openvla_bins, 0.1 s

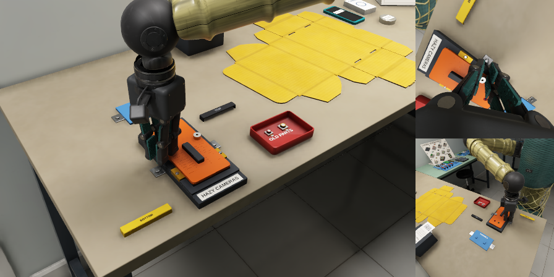R -83 16 739, -1 77 64, -84 -35 41, 13. Base. Camera 536, 1 -77 -64

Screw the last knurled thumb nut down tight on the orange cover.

126 127 129 127 159 153 20 128 128 128
